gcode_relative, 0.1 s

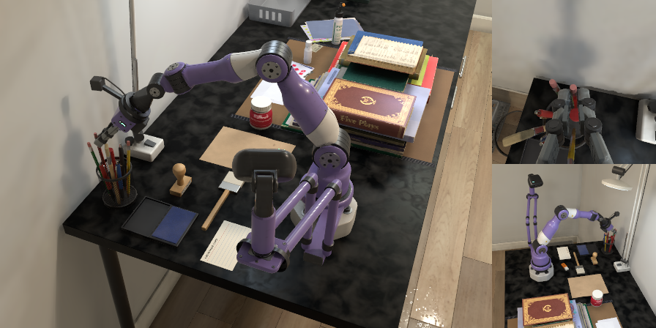R 495 118 170, 66 20 -72, 27 -96 -2, 7. Camera -180 891 950, 29 -69 -66, -92 -38 0

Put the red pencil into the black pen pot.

G91 G1 X0.0 Y0.3 Z-0.6 A0.0 B0.0 C0.0 S0.1
